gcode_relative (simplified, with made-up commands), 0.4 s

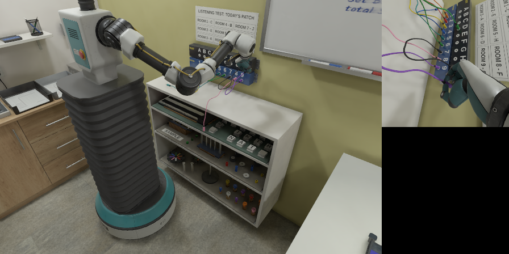R 531 -490 1048, 43 -28 -86, 45 89 -7, 0, tips 16 36 105, 19 56 108, 7 45 62, -10 43 56, -22 42 50. Base. Camera -524 -1075 1549, 59 56 -58, 67 -74 -3

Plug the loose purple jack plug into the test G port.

G91 G1 X6.5 Y98.4 Z11.7 A-0.8 B-3.0 C18.3 S0.4
